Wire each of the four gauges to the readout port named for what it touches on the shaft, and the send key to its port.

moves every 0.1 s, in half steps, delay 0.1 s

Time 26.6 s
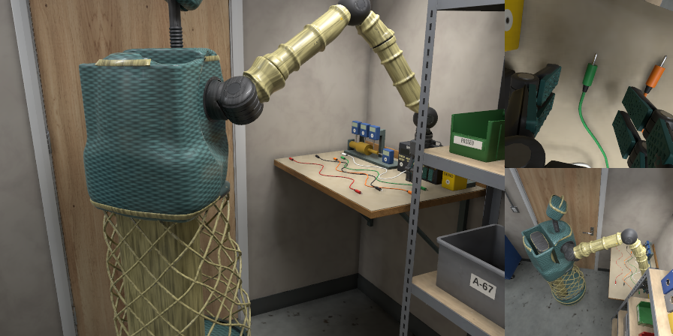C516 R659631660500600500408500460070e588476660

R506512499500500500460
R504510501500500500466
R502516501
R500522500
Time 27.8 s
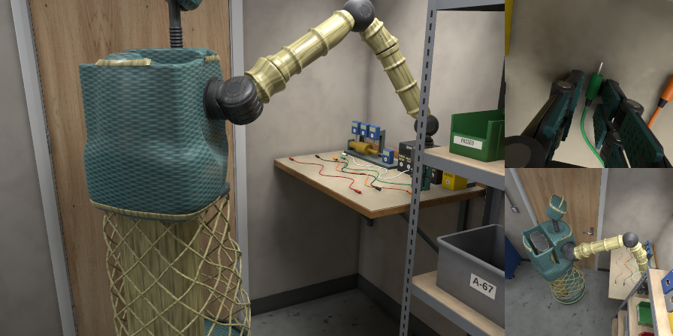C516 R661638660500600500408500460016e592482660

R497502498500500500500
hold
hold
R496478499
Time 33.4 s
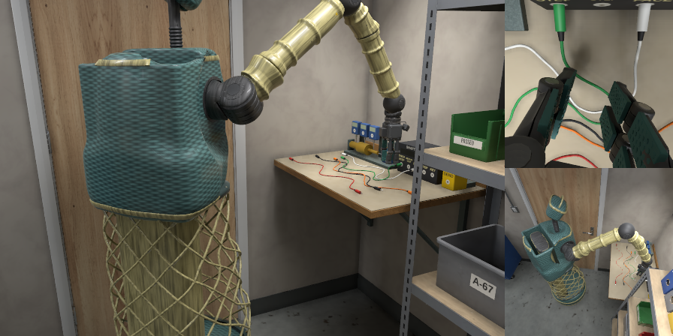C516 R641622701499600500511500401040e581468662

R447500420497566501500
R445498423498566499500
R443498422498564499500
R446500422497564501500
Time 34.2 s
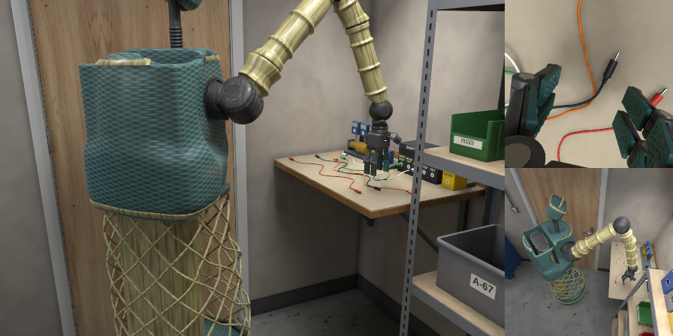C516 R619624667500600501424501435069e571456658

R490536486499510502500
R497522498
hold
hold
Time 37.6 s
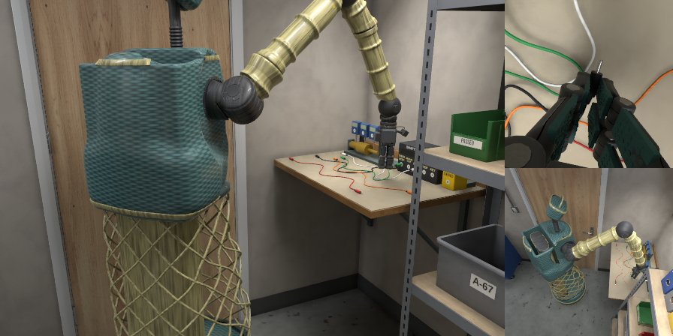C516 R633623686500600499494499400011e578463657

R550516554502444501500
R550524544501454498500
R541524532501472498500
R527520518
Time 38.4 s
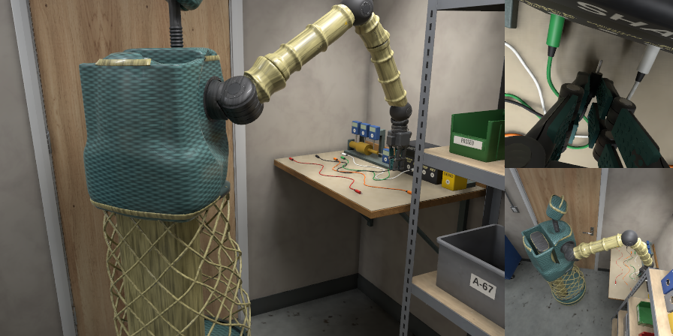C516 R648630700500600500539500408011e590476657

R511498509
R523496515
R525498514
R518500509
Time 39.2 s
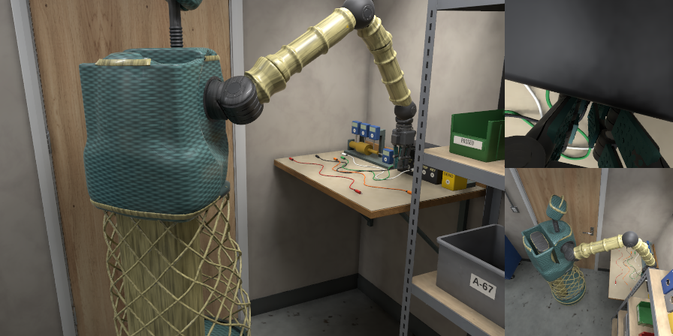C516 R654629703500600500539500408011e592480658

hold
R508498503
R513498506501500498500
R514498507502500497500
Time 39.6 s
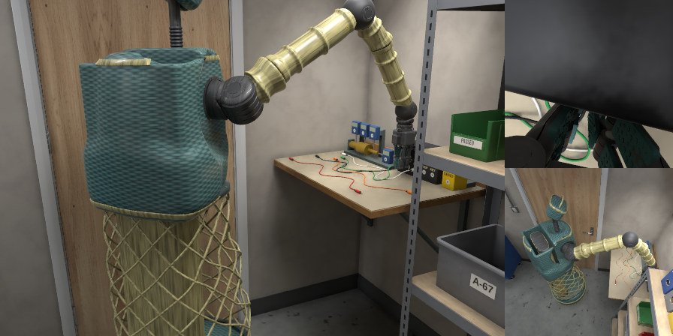C516 R655629703500600500539500408011e592480658

R519498508
R519496508
R521498509502500494500
hold
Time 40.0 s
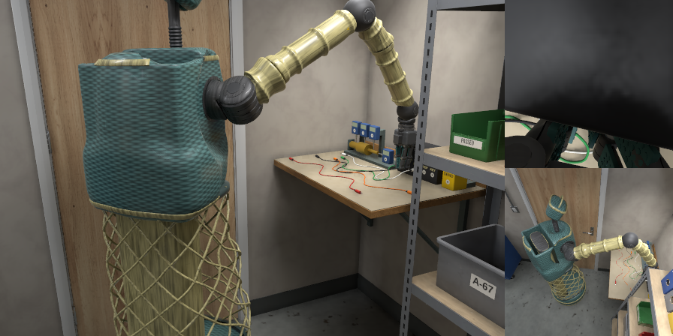C516 R657629704499600500539500408011e593482658

hold
hold
R503498502501500498500
R497498501500500500517
R496498499
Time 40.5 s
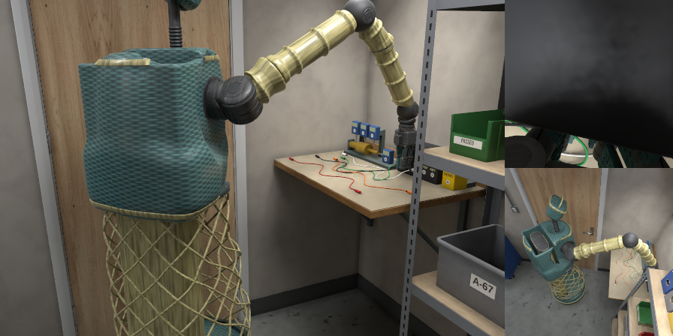C516 R657629704500600500539500408011e593482658

hold
hold
R497496498
R489482491
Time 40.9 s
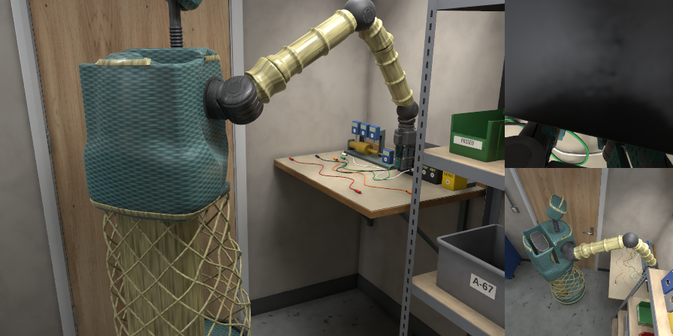C516 R657629704500600500539500408028e593481659

R483464479500504500500
R476460456500520500500
R475470436500538500540e478458471
R479484429500550500540
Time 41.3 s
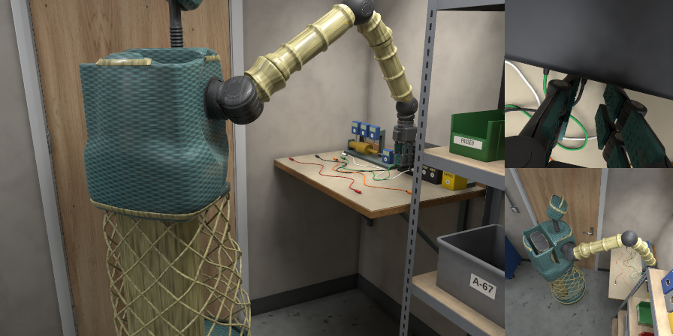C516 R654624699500600500533500406028e589475655

R483494427500556500539
R485498428498560499500
R484498430497560501500
R484496430499560502500
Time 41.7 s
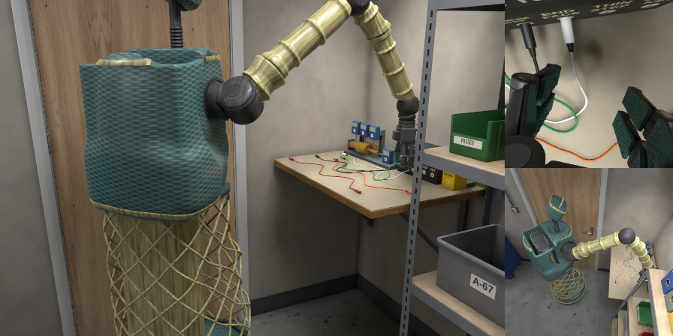C516 R651622685500600501498501400070e585468652

R484498430500560500500
R485500428498560499500
R484500430497560501500
R484502430499560502500
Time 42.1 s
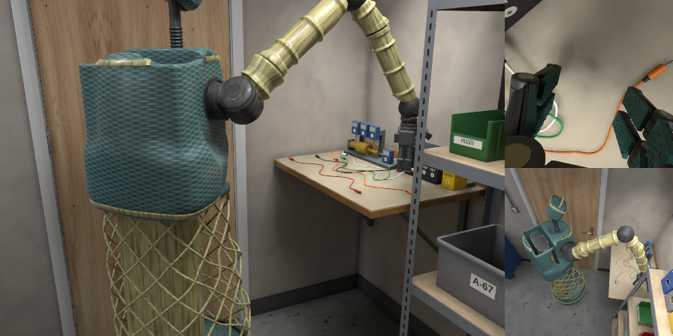C516 R648622669501600501454501411070e582464651

R484506430500558500500
R487520436498552499500
R487532446497542501500
R494536470498524499500
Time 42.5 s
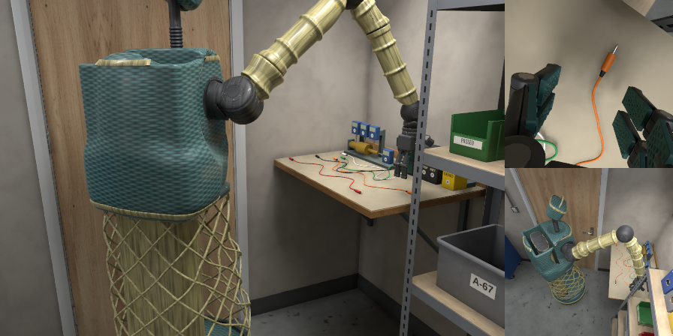C516 R644624652500600500417500444070e582464650

R496532488500508500500
R498518496
hold
hold
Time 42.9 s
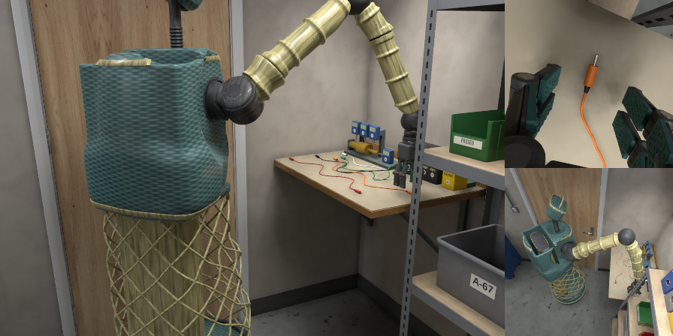C516 R644631648500600500411500454070e586468649

hold
R499504502500498500460
R500510500500498500460
R502512501500498500460
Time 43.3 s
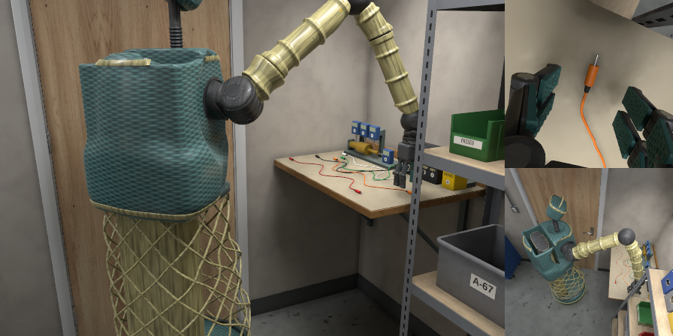C516 R644631648500600500412500453067e586468649

R502512501500498500478
R500516500
R498522499
R498522499
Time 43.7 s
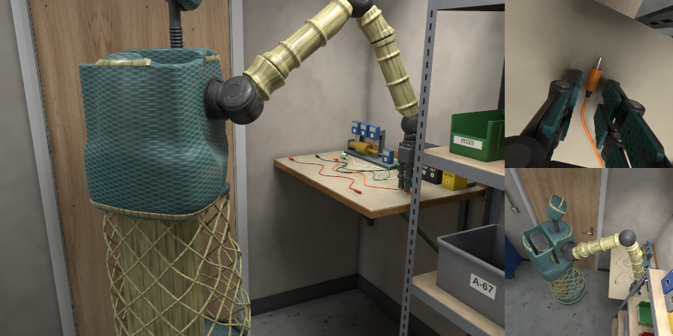C516 R644634648500600500412500452025e588471649

R500516500
R499508502
hold
hold
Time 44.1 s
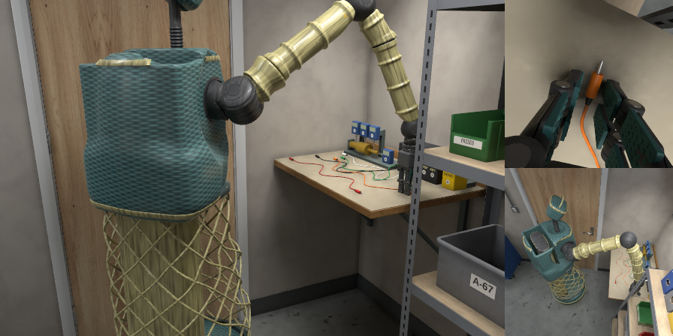C516 R644638648500600500412500452025e590473649

R497502501500500500475
hold
hold
hold
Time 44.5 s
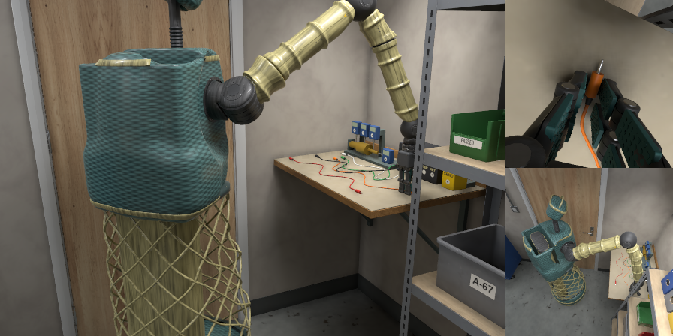C516 R644638648500600500412501452011e590473649

hold
hold
R499476502e489484495
R499452504500494500500
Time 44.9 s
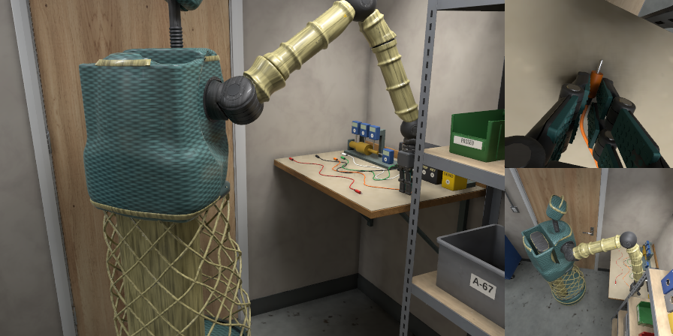C516 R644638648500600500412500452010e590473649

R500440514500472500500
R502446523500448500500
R506460535499438502500
R509472544500436500500
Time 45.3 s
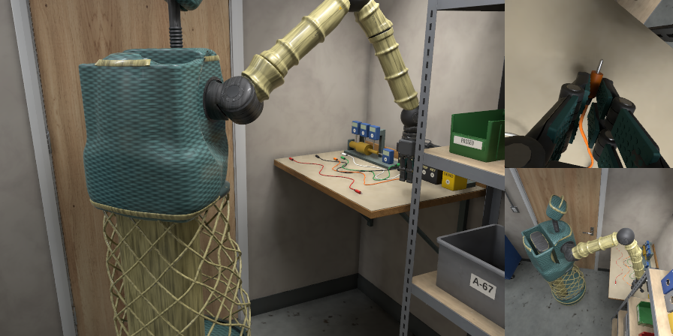C516 R645626652500600500428500430010e585466646

R510484550500436500500
R511492553500436500500
R511496553500434500500
R512500551502434501500
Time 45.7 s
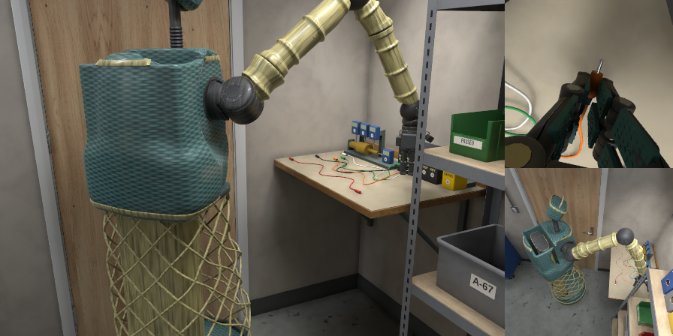C516 R647623661500600500464500407010e584464645

R515506550502436501500
R519510548503436499500
R525518545501438498500e532532480
R529524540500446500500
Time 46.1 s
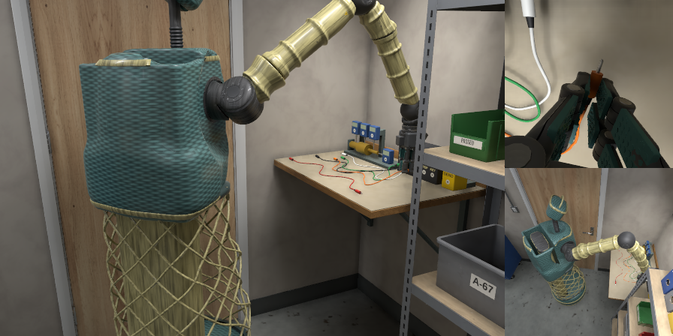C516 R651625674500600500519500402010e588468642

R527526527500466500500
R522524517
R512512508
R502502501501500498500
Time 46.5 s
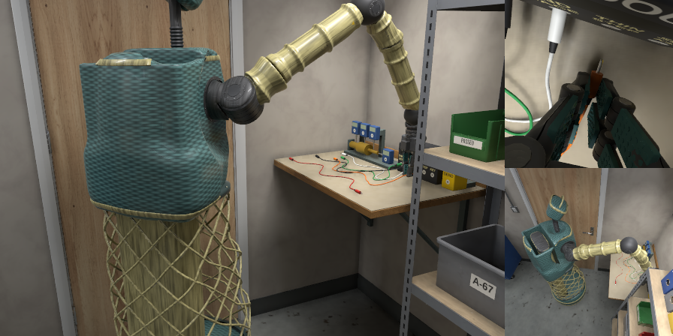C516 R657630679500600500539500408010e595476641

hold
hold
hold
R513498509
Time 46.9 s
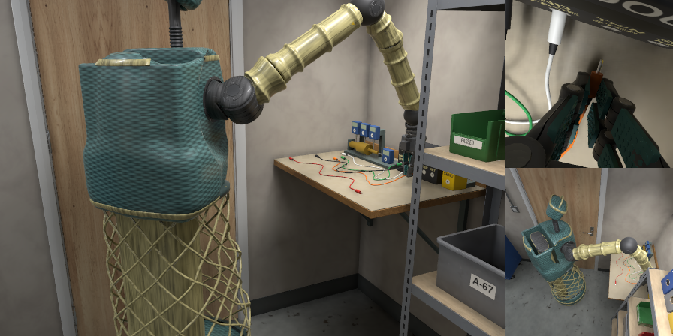C516 R657630679501600500539500408010e595477641

R528496516
R526498515
R518498509
R516498508
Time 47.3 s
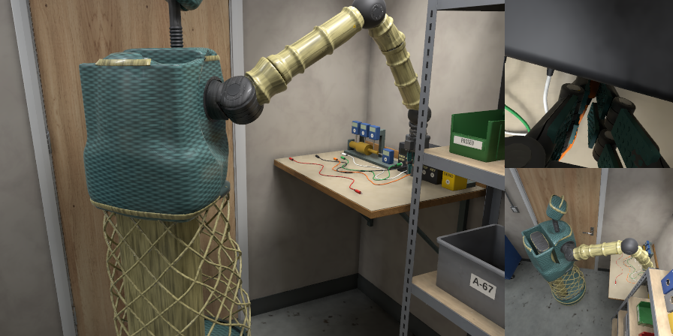C516 R661630682500600500539500408010e597479642

R518496509
R519498508501500498500
R522498510
R518498509502500497500
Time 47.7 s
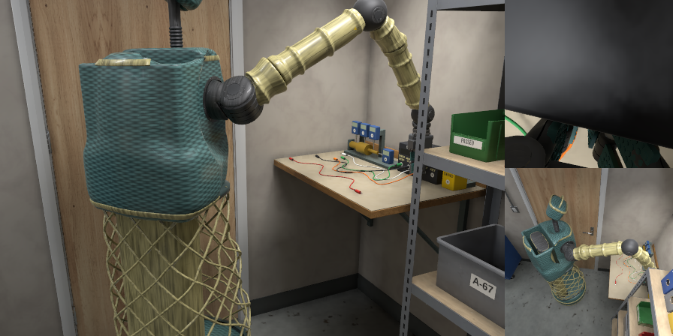C516 R665630683500600500539500408010e598482643

R518500509
hold
hold
R505498503501500498500
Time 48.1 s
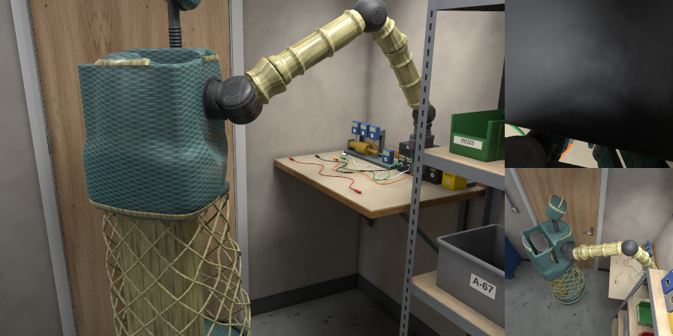C516 R666630684500600500539500408010e599483643

R497498501500500500518
R496498499
hold
hold
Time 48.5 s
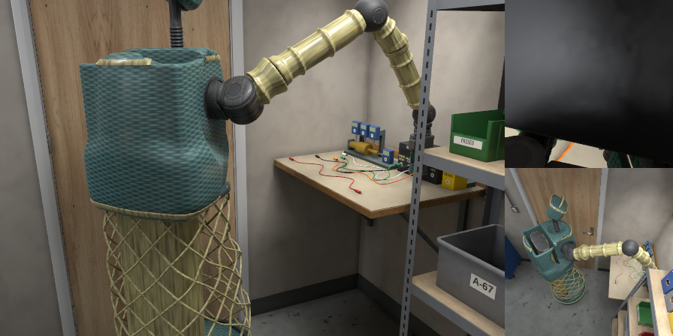C516 R666630684500600500539500408029e598482643

R494494498
R484478495
R469460489500504500500
R442458476500522500500
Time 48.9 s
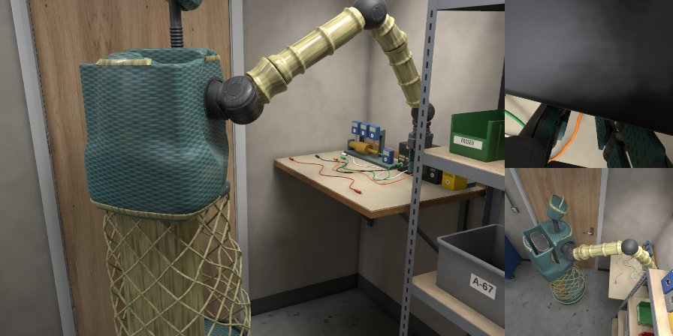C516 R665628683500600500539500408028e597480642

R417466467500540500540
R408480466498554499540
R408490466497562501538
R408496466499564502500
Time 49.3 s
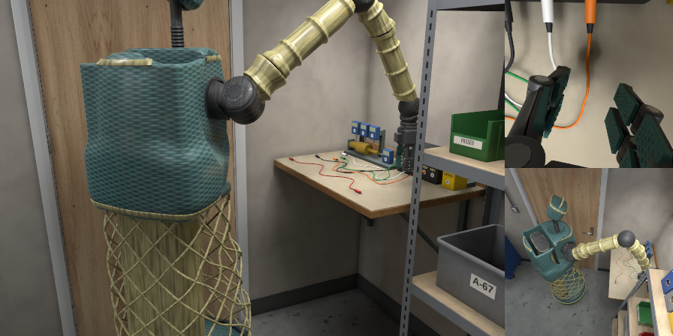C516 R647622675501600501507500400065e586466644

R410498463500564500500
R414500460499564502500
R415502461499564502500
R413500465499564502500
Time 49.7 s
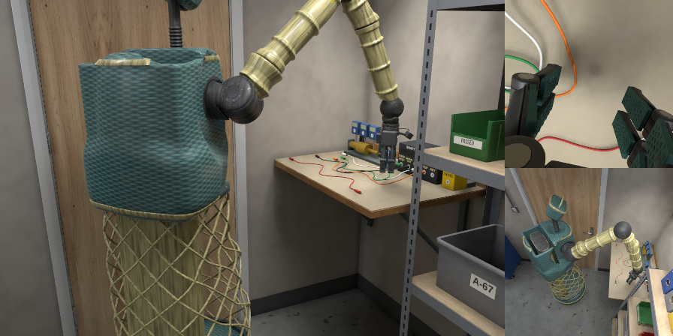C516 R628622667500600501459501409070e577458650

R409498464499564502500
R409498464499562502500
R413504465500560500500
R423520468499554502500
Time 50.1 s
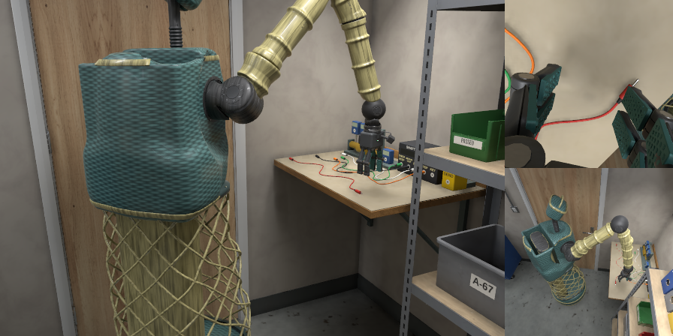C516 R608622659500600500422501438070e569452653

R434532473499544502500
R460538484499524502500
R484534492500508500500
R497520498
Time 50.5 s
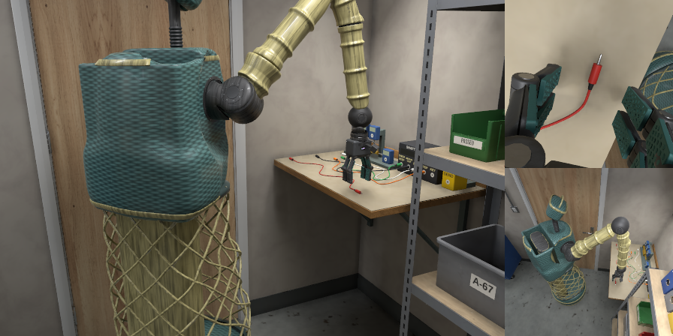C516 R597629654500600500408500461070e570453652

R497506501
hold
hold
R499504502500498500460
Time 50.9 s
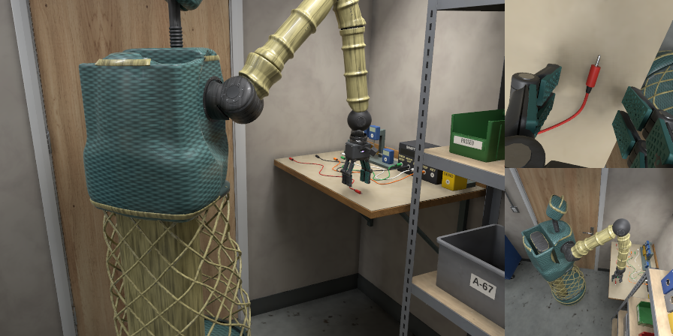C516 R597630654500600500408500461070e573455651

R499510502499498502460
R497514501499498502460
R496514499500500500478
R497518498
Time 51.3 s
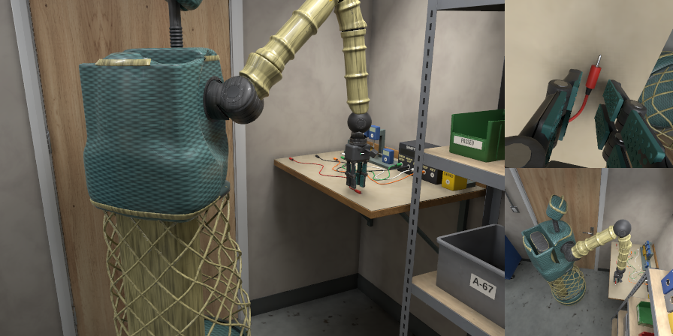C516 R596632654499600500408499460028e574457652

R498522499
R500522500
R501518503
R499510502
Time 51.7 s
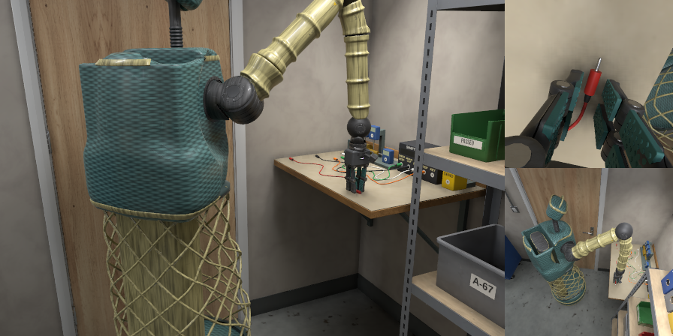C516 R596637654500600500408500460025e579461652

hold
R498502499500500500475
hold
hold
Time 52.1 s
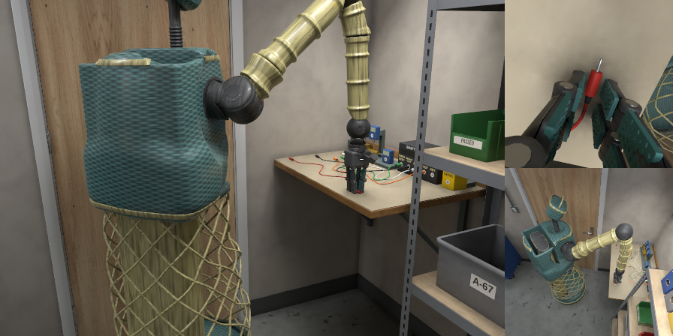C516 R596638654500600500408500460012e580461651

hold
hold
hold
R500476500
R506450502500494500500
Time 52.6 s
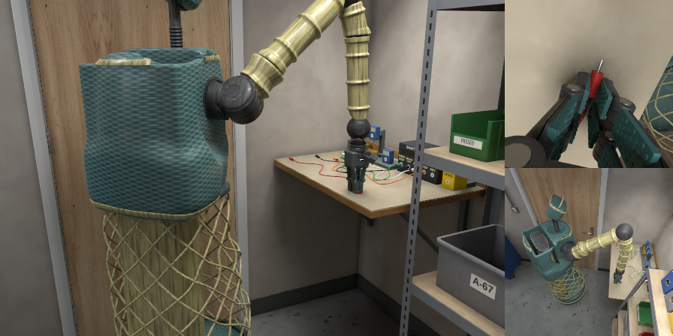C516 R596638654500600500408500460010e580462651

R524434506500476500500
R546434511500456500500e454460497
R568456516500444500500e482480488
R584480514500440500500e510504485
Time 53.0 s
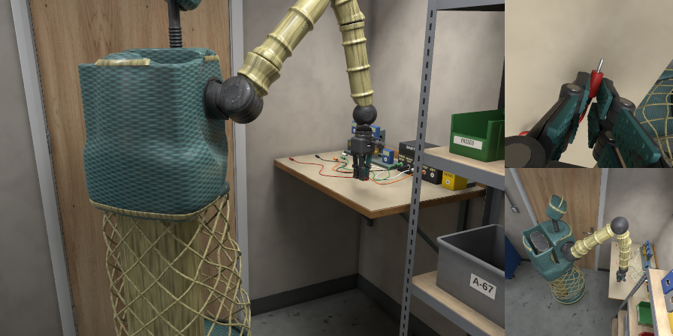C516 R603624656500600500420500440010e570453651

R590494516500438500500e528516480
R587498516500436500500e535522475
R584500517500436500500e539526470
R584500517501438498500e539528466
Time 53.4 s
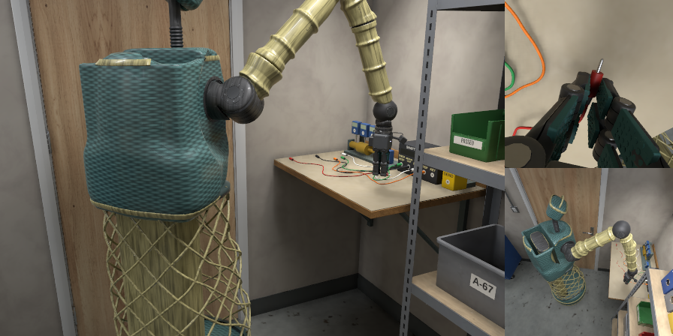C516 R623623659499600500457499410010e575455647

R586500518501438498500e541530462
R586502518501438498500
R586504518501438498500
R583510519501440498500
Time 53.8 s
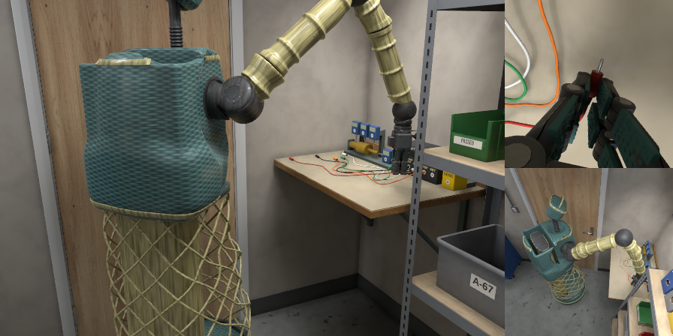C516 R642623663500600500503500400010e584462639

R578520520500448500500
R571528520500458500500
R551528517501476498500
R528522511
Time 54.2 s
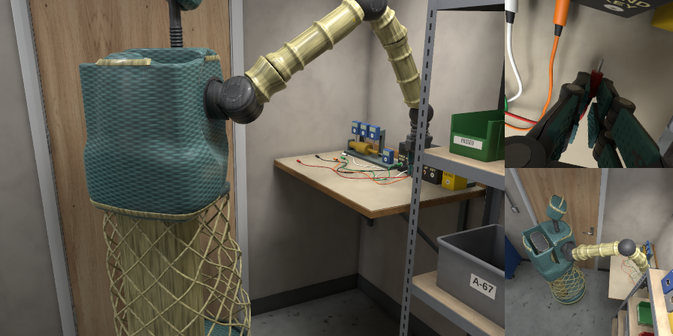C516 R659628668499600499538500407010e594473632

R508510505
R499500502
hold
hold
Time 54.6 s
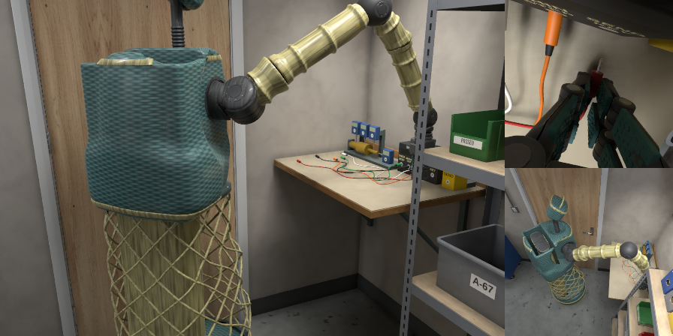C516 R662631668500600500539500408010e597477633

hold
hold
R496498502
hold
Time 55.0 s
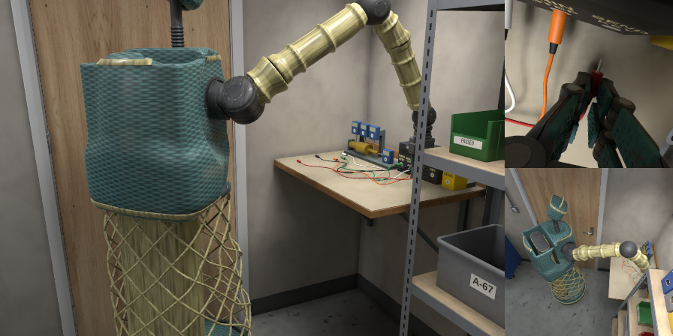C516 R661630669500600500539500408010e596477633

hold
hold
R518504505
R530500513
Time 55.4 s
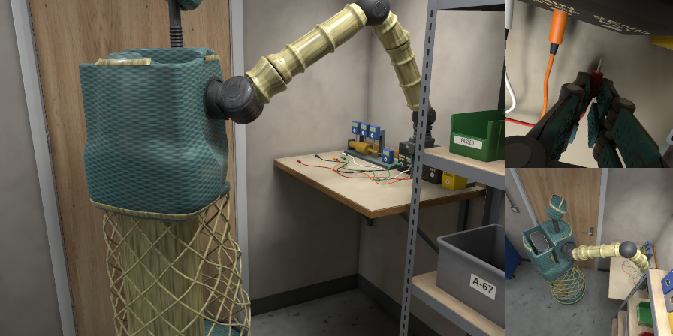C516 R662630669500600500539500408010e597477633

R527498513
R518496509
R514498507
R516498508501498498500
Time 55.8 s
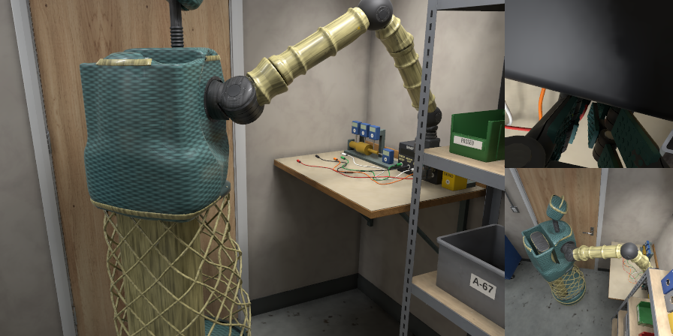C516 R667631671500600500539500408010e599481634

R522498510
R532498514503500495500
R535500516
R527500513
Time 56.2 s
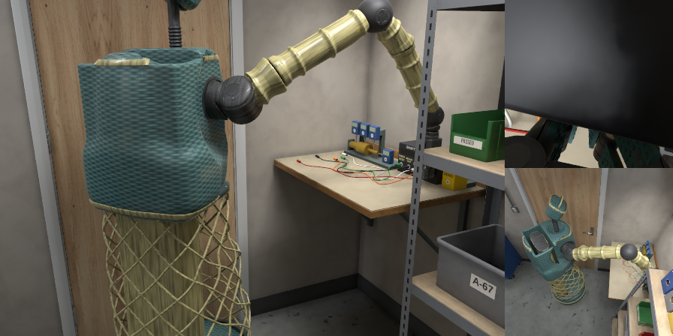C516 R670630672499600500539501408012e601483634

R520496510
hold
R518494509503500492500
hold
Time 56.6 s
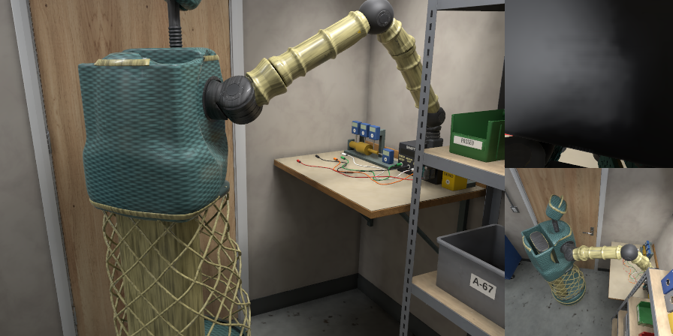C516 R670631673499600500539501408011e601484634

hold
R505496503501500496500
R494496501501500498500
R490494501
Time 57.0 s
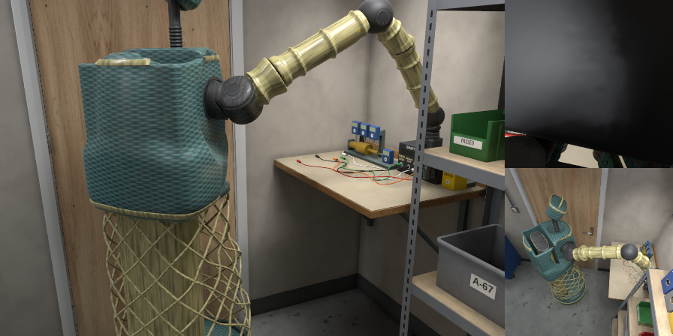C516 R670631673500600500539500408011e601484634

R487492498
hold
hold
hold
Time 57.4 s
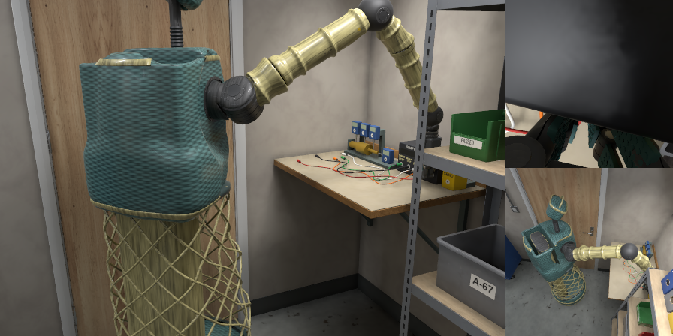C516 R669630673500600501539501408011e600482634

hold
hold
hold
R500498500
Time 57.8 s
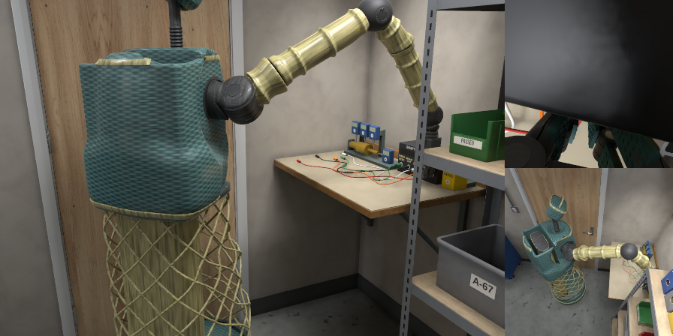C516 R669630673500600500539501408011e600482634

R501498498
hold
hold
hold
R501500503498500499500e501504498
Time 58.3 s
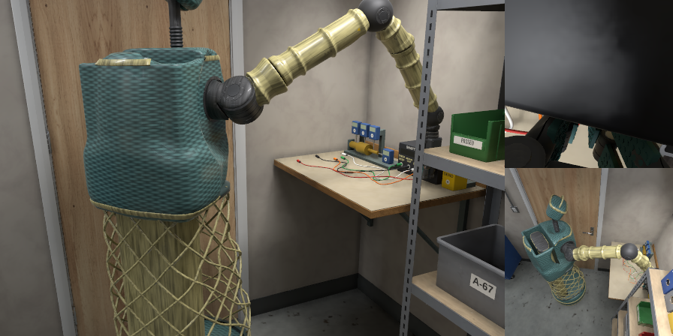C516 R669630672500600501539501408011e600482634

R504500505e502506501
R507500504
R508498503
R506498502
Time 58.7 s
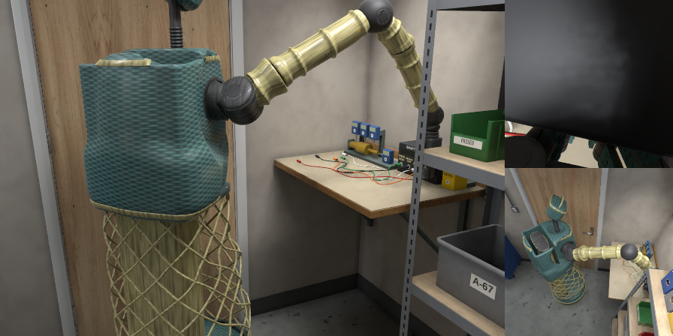C516 R670630673500600500539500408011e600483634

R507496504
R505496503
hold
hold
